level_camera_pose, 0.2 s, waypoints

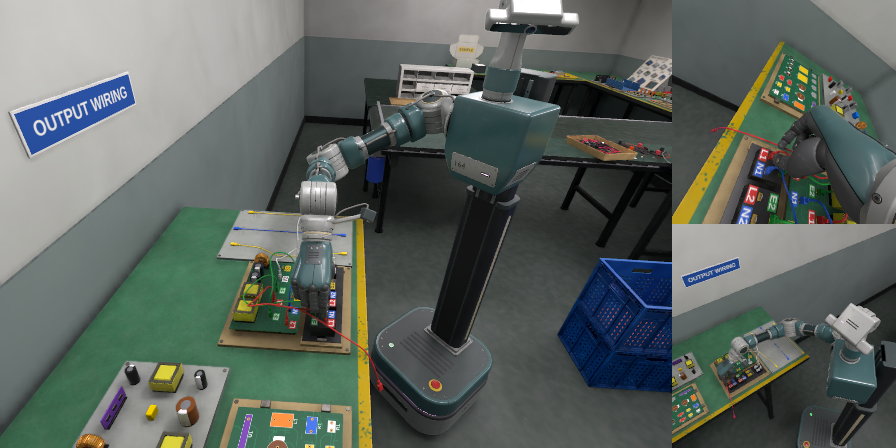R 3 535 517, 12 99 -8, -15 -6 -99, 1, tips 15 35 125, 16 58 125, 6 43 74, -10 40 66, -21 39 59. Base. Camera 1425, 3 54 84, 100 -5 0
R501634379512599492485494401001t500500500i500500500m500500500r500500500l500500500 B500500500

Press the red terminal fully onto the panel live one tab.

R501634379511599492485494401001i500501501l501500499
